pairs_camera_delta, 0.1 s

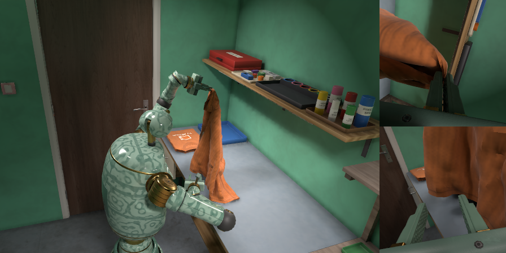R 33 302 1722, 7 -32 95, 100 7 -5, 49. L 112 -216 1639, 88 18 45, 33 -90 -29, 4. Base. Camera 1107, 5 -91 -42

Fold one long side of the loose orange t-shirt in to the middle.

R: position x=+0 y=+0 z=+0 rotation rx=+0.0 ry=+0.3 rz=+0.2 | L: position x=+0 y=+0 z=-1 rotation rx=+0.1 ry=+0.1 rz=-0.1 grip=+1 | base forward=+0 left=+0 turn_left=+0.0
